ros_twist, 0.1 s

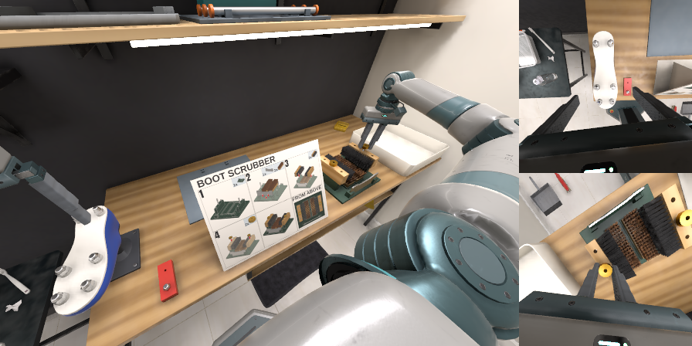R 385 -805 138, 0 0 -100, 71 71 0, 30. L 469 200 290, 0 0 -100, 0 -100 0, 128. Base. Camera 122 -49 586, 60 -41 -69, -57 -83 0

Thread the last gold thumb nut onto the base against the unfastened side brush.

right_twist: {linear: {x: 0.000, y: 0.001, z: -0.010}, angular: {x: 0.00, y: 0.00, z: 0.00}}
right_gripper: {position: 0.000}
left_twist: {linear: {x: 0.000, y: 0.000, z: 0.000}, angular: {x: 0.00, y: 0.00, z: 0.00}}
left_gripper: {position: 0.128}
cmd_vel: {linear: {x: 0.000, y: 0.000}, angular: {z: 0.00}}
